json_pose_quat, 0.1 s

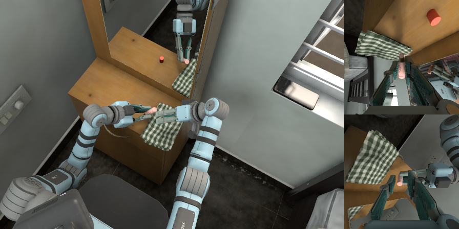R 507 56 137, -19 68 -71, -60 49 63, 30. L 504 136 90, 64 -40 -65, 65 74 19, 17. Camera 72 -158 1226, 38 16 -91, 50 -87 5
{"right": {"position": [0.507, 0.056, 0.137], "rotation": [0.034, -0.331, 0.863, 0.380], "gripper": 0.030}, "left": {"position": [0.504, 0.136, 0.090], "rotation": [0.413, 0.358, 0.835, -0.064], "gripper": 0.017}}

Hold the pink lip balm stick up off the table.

{"right": {"position": [0.507, 0.057, 0.137]}, "left": {"position": [0.488, 0.121, 0.095], "rotation": [0.430, 0.429, 0.793, -0.045], "gripper": 0.000}}
